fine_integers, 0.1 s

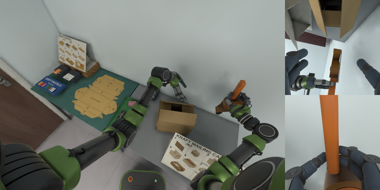R 555 -509 460, 97 -21 -7, -20 -96 19, 16, tips 0 -16 145, 12 17 146, -12 16 145. L 601 -242 409, -24 -67 -70, 97 -24 -9, 95, tips 0 57 145, 12 -55 147, -12 -56 147. Base. Camera 114 -11 1032, 59 4 -81, 5 -100 -1
55549,-50912,45958,21204,-255,19287,1560,0,-1608,14505,1152,1710,14563,-1151,1614,14540,60071,-24215,40867,20035,16211,-9161,9530,0,5689,14521,1151,-5540,14688,-1151,-5560,14679,0,0,0

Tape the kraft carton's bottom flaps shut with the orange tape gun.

55151,-50058,46545,21105,-175,19267,56,0,883,13341,1151,-596,13464,-1152,-512,13503,59728,-23394,41216,19991,16156,-9165,9583,0,5717,14517,1151,-5578,14684,-1152,-5599,14674,-1839,4022,219
